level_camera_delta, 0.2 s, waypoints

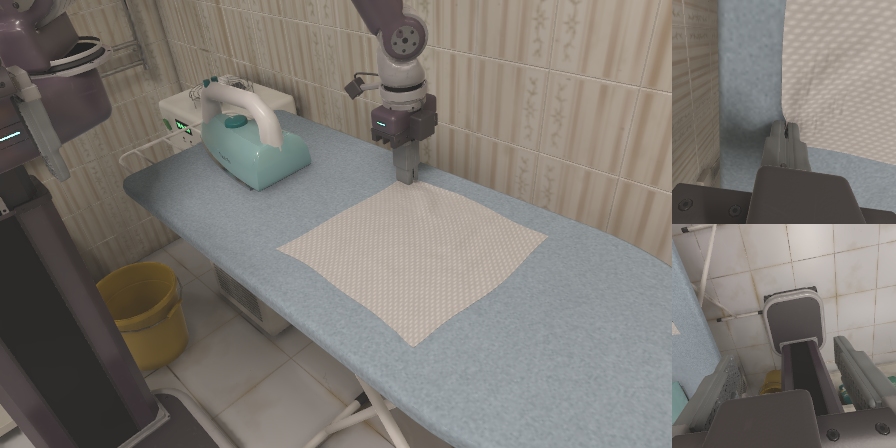R -311 202 371, 0 100 0, -73 0 -68, 94. L 64 443 730, 0 100 0, -75 1 -66, 2. Camera 1336, -7 59 81, 99 11 0

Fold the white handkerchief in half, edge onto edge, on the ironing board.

R501500500500500500500 L499503500500500500498
